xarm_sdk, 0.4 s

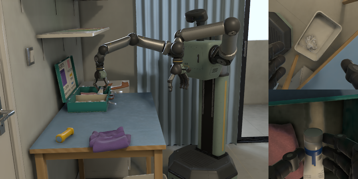R 638 -456 846, -1 0 -100, -81 59 1, 25, tips 0 -22 144, 23 20 145, 0 21 146, -23 21 146. L 499 214 951, 1 0 -100, 100 0 1, 89, tips 0 54 145, 23 -53 147, 0 -52 147, -23 -53 147. Base. Camera 1671 1380 1352, -57 -78 -24, -80 60 -3
right.set_servo_cartesian([637.9, -456.3, 846.0, 179.6, -0.2, -126.0])
right.set_gripper_position(167)
right.move_thumb(0.0, -21.5, 144.1)
right.move_index(23.0, 20.4, 145.5)
right.move_middle(0.0, 21.0, 146.3)
right.move_ring(-23.0, 21.1, 145.9)
left.set_servo_cartesian([498.5, 213.5, 950.7, 179.5, -0.1, 89.8])
left.set_gripper_position(600)
left.move_thumb(0.0, 54.3, 145.1)
left.move_index(23.0, -52.9, 146.8)
left.move_middle(0.0, -52.5, 147.1)
left.move_ring(-23.0, -52.8, 147.1)
base.move(0.0, 0.0, 0.0)

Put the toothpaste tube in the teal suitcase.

right.set_servo_cartesian([637.9, -456.8, 825.9, 178.4, 0.1, -125.9])
right.set_gripper_position(67)
right.move_thumb(0.0, -9.0, 140.0)
right.move_index(23.0, 13.8, 143.3)
right.move_middle(0.0, 13.8, 144.3)
right.move_ring(-23.0, 14.6, 144.2)
left.set_servo_cartesian([498.6, 213.4, 950.7, 179.5, 0.0, 89.8])
left.set_gripper_position(603)
left.move_thumb(0.0, 54.2, 144.9)
left.move_index(23.0, -52.2, 146.0)
left.move_middle(0.0, -52.9, 147.0)
left.move_ring(-23.0, -52.5, 147.2)
